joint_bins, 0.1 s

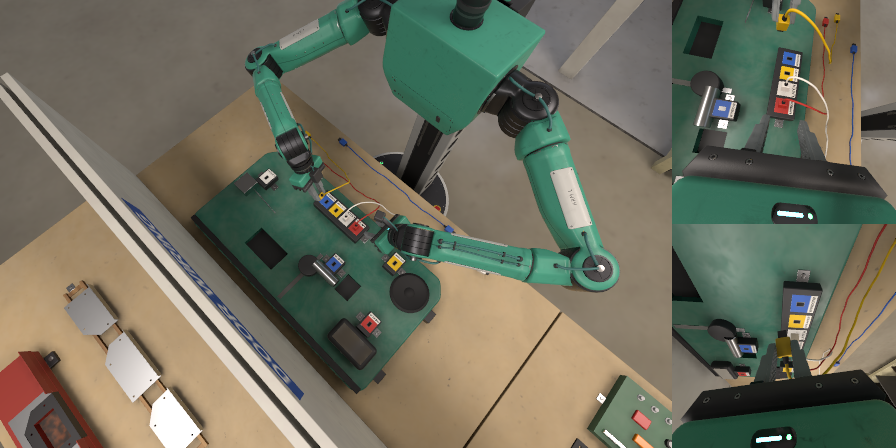R joints 59 37 -66 111 -101 79 142, 520 -57 197, -1 44 -90, -97 -23 -10, 21. L joints 76 59 -88 119 99 -54 -36, 487 153 211, 0 -58 -81, -100 -2 2, 42. Torso joints 719. Base. Camera 788 293 1145, -23 -24 -94, -71 71 0

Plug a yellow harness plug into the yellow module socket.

115 130 133 130 130 111 132 0 128 128 128 128 128 128 128 97 128 128 128 128
